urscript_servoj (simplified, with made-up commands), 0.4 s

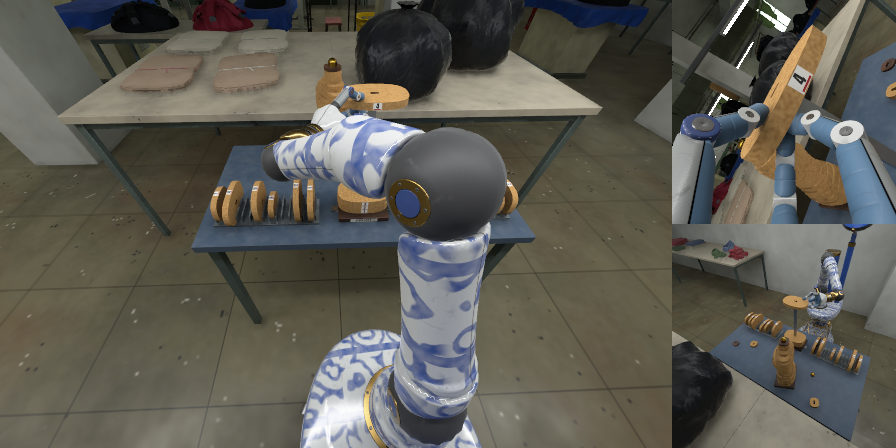R joints -7 15 25 107 75 -82 120, 604 16 376, 71 -71 4, 2 -4 -100, 10, tips 0 -22 147, 6 6 143, -7 6 143. Torso joints 342. Base. Head -7 49. Camera 18 142 644, 66 -8 -75, -12 -99 0
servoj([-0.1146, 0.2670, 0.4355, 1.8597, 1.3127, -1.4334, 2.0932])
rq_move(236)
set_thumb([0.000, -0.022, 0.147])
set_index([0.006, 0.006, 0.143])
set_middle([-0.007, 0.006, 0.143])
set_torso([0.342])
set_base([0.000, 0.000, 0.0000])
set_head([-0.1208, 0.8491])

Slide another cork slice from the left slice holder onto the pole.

servoj([-0.1270, 0.3211, 0.4267, 1.9131, 1.2856, -1.4716, 2.1900])
rq_move(240)
set_thumb([0.000, -0.023, 0.147])
set_index([0.007, 0.006, 0.143])
set_middle([-0.008, 0.006, 0.143])
set_base([0.000, 0.000, -0.0002])
set_head([-0.1190, 0.8496])
